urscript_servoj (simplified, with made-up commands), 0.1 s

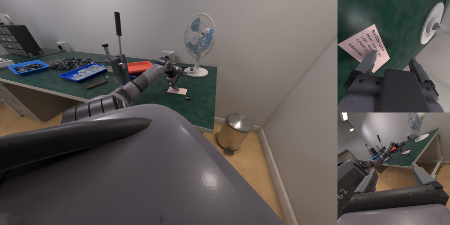R joints 40 20 -14 108 -73 77 -16, 407 -55 235, -8 99 -7, 93 5 -36, 94. L joints 6 63 19 80 -122 65 -90, 475 669 49, 66 22 -72, 69 22 69, 93. Torso joints 213. Camera 94 74 396, 33 68 -66, 90 -44 0
right: servoj([0.7001, 0.3527, -0.2437, 1.8920, -1.2715, 1.3463, -0.2819])
right: rq_move(0)
left: servoj([0.1047, 1.1052, 0.3402, 1.3977, -2.1358, 1.1264, -1.5781])
left: rq_move(2)
set_torso([0.213])

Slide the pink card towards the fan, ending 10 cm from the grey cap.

right: servoj([0.7035, 0.3505, -0.2463, 1.8867, -1.2724, 1.3469, -0.2824])
left: servoj([0.2930, 1.0736, 0.1428, 1.3298, -2.1895, 1.0727, -1.5376])
left: rq_move(0)
